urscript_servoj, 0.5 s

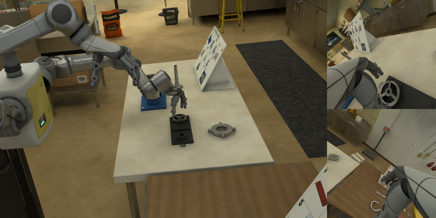R joints 1 134 28 98 123 -71 27, 523 -427 1389, 0 0 -100, 100 0 0, 104, tips 9 -10 133, 25 112 135, 7 113 135, -11 113 131. L joints 76 46 -79 100 55 -104 129, 706 219 945, 1 1 -100, -49 -87 -2, 80, tips 11 -3 134, 26 -99 135, 7 -99 135, -11 -44 71. Torso joints 708. Base. Camera 694 -1438 1794, -3 89 -45, 100 -1 -10
servoj([0.0133, 2.3359, 0.4912, 1.7135, 2.1474, -1.2399, 0.4715]) # right
rq_move(0) # right
set_thumb([0.009, -0.010, 0.133]) # right
set_index([0.025, 0.112, 0.135]) # right
set_middle([0.007, 0.113, 0.135]) # right
set_ring([-0.011, 0.113, 0.131]) # right
servoj([1.3243, 0.7991, -1.3859, 1.7380, 0.9653, -1.8164, 2.2514]) # left
rq_move(58) # left
set_thumb([0.011, -0.003, 0.134]) # left
set_index([0.026, -0.099, 0.135]) # left
set_middle([0.007, -0.099, 0.135]) # left
set_ring([-0.011, -0.044, 0.071]) # left
set_torso([0.708])
set_base([0.000, 0.000, 0.0000])

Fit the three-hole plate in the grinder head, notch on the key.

servoj([0.0159, 2.3325, 0.4884, 1.7202, 2.1437, -1.2374, 0.4751]) # right
servoj([1.2842, 0.7762, -1.4264, 1.7101, 0.9221, -1.7672, 2.2738]) # left
set_thumb([0.010, -0.002, 0.134]) # left
set_index([0.025, -0.099, 0.135]) # left
set_ring([-0.010, -0.044, 0.070]) # left
set_torso([0.710])
